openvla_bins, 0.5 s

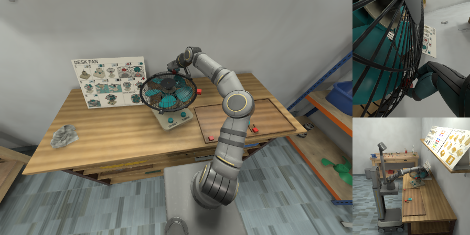R -13 -284 730, 9 2 100, -98 -16 9, 7, tips 10 26 104, 13 53 105, 6 37 52. Base. Head -9 53. Camera 606, 0 -61 -79

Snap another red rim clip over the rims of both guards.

129 124 124 128 128 128 0 125 115 137 124 141 138 128 128 128 128 128 128 128 128
